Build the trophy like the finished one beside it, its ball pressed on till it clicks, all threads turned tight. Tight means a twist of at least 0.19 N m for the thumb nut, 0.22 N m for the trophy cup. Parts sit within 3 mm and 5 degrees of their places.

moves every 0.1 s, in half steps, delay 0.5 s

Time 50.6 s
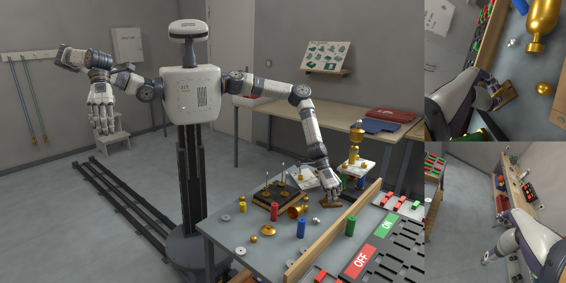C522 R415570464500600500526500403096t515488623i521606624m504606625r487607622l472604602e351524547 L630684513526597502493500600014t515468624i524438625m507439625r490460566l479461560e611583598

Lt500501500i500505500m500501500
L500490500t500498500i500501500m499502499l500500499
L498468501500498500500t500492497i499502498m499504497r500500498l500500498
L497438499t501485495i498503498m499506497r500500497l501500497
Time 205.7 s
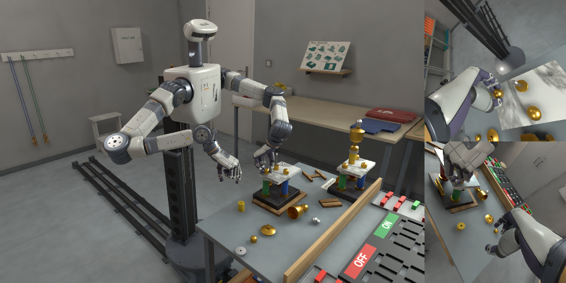C522 R514642491500600500596500471032t515514625i515579626m507544574r490540566l479539559e409603490 L558650524514598485569479431019t515472624i524437625m505438625r490458556l478458551e576583590

L500500500500498500500t500504500m500492500r500502503l500501501
L500500500t501502500i500496500m501495500r500501506l500501503
Lt501500500l501503504
Lr500500504l501502505
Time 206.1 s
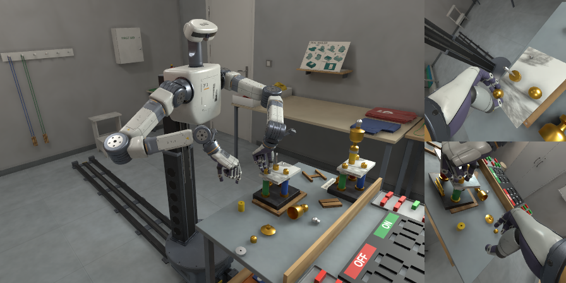C522 R514642491500600500596500471032t515514625i515579626m507544574r490540566l479539559e409603490 L558650524509598481541479411022t514473625i524436626m505437626r491459557l478458551e573582587

Lt500499500
Lr500500502l500499503
L497502499m500501500r499500502l500500502
hold
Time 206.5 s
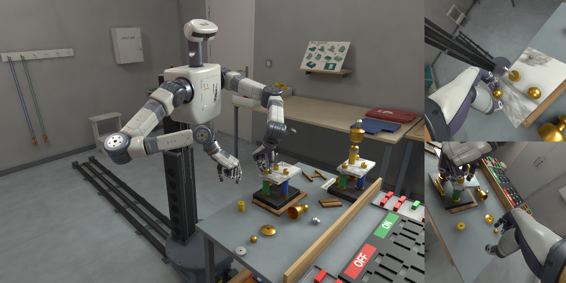C522 R514642491500600500596500471032t515514625i515579626m507544574r490540566l479539559e409603490 L559650524509598481542479412033t514478624i524429626m506429626r491460560l478459553e573581587

Lr500500501
Lr500500501
hold
hold
